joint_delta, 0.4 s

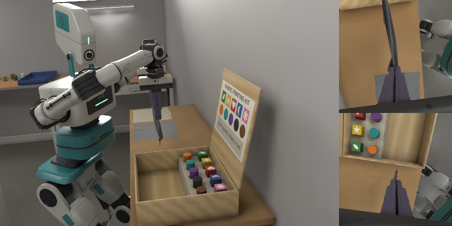R joints 118 16 -89 83 -64 101 132, 435 -36 242, 0 0 -100, -88 -47 0, 2. L joints 120 40 -83 113 -57 104 17, 337 148 243, -1 0 -100, -88 -48 1, 2. Torso joints 267. Base. Camera 883 -1063 642, -34 88 -33, 94 34 -5

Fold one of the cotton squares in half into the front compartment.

R493573494507481521435498 L489391492415478482516498 B500500500
